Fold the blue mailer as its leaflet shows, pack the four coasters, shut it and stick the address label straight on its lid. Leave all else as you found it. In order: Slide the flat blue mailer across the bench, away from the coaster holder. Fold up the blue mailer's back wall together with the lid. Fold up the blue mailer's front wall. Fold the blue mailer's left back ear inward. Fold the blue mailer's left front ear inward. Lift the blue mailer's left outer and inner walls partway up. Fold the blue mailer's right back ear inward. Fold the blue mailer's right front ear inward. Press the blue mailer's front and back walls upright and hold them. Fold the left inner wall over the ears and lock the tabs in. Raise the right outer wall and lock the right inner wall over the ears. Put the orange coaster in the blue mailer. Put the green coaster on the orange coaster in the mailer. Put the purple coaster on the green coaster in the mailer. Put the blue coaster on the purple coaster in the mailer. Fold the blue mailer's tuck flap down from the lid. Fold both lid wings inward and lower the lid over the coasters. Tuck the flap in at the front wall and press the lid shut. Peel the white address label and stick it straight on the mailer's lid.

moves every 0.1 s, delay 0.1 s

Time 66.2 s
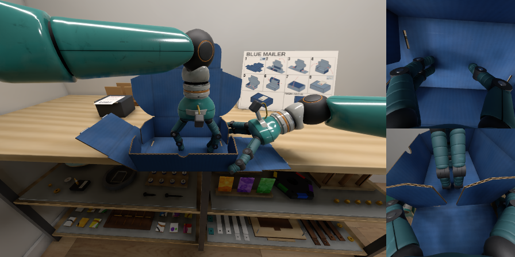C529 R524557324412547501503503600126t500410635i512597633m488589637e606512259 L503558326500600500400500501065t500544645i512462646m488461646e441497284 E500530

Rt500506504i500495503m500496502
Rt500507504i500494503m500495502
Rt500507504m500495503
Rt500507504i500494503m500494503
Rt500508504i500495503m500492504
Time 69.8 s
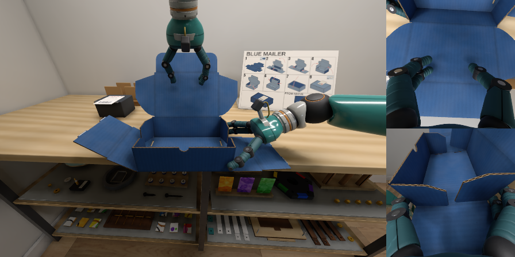C530 R525556325412547501503503600126t500416640i512590636m488581642e607511258 L496519359500593537400500501069t500544645i512457647m488457646e441474289 E500530

Rt500518508m500472509 L500497491
L500486470
L498482456m500499501
L496486450498500500500e472497497
L486494454494500499500
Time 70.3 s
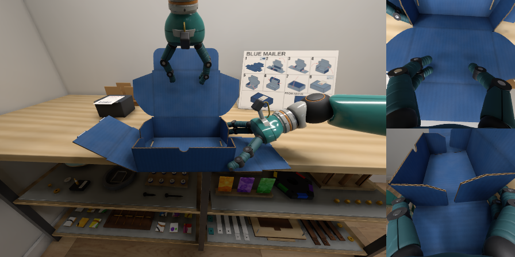C530 R525556325412547502503503600126t500417640i512585639m488580643e607511258 L496513344501593537400501501070t500544645i512457647m488456647e431474288 E500530

Rm500471508 L470501464489500497500
L456506472484501495500m500501499
L451508477482501494500
L451508479482501494500
L451509480482501494500
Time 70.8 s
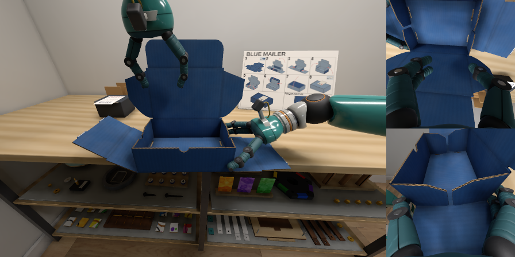C530 R525556325412547501503503600126t500417640i512583640m488580643e607512258 L475516329509599512400509501069t500544645i512457647m488458646e410478282 E500530

R499503498500501500500 L450509482486502491500
R499503496499504500500e508499495 L450509485493503487500
R499503495499505500500e509499494 L451509487498504485500
Rt500518507i500499500m500470508 L451510488499504484500
L462507491500503488500
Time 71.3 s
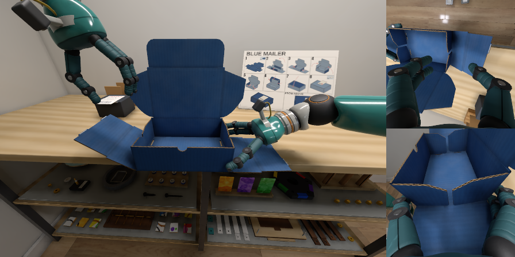C530 R525556324412547506508502600126t500417641i512583640m488580643e610511256 L449520320533594498406533505069t500544645i512457647m488457646e386485265 E500530

L482504496500501494500
hold
hold
hold
hold
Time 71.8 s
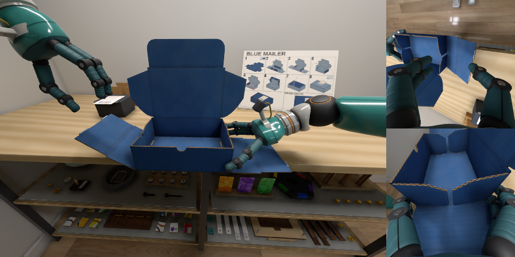C530 R525556324412547506508503600126t500417641i512583640m488580643e609511256 L444521319538593498408538506069t500544645i512457647m488457646e382486261 E500530

L487510499499500496500t500496500i500504500m500504500
L474520498499500492500t500488500i500512500m500512500
L468525498500499490500t500488500i500512500m500512500
Ri500501500 L469525498500499490500t500488500i500512500m500512500e486509477
L470524498500499490500t500497500i500502500m500502500
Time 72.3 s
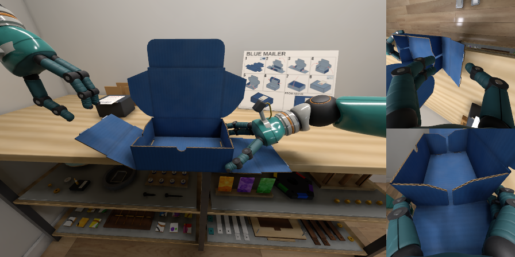C530 R525556324412547506508503600126t500417641i512583640m488580643e610511256 L432530318550587497413550504047t500532646i512468647m488469646e376490251 E500530

L471524498500500492500t500489498i500508499m500508499
Rt500515506i500486506m500474507 L474527499500500497500t500499500i500501500m500501500
L481530500500500501500t500490498i500508499m500508499
L494530500500500499500t500501501i500501501m500501501
Ri500492503 L506528500499499493500t500494499i500505499m500504500
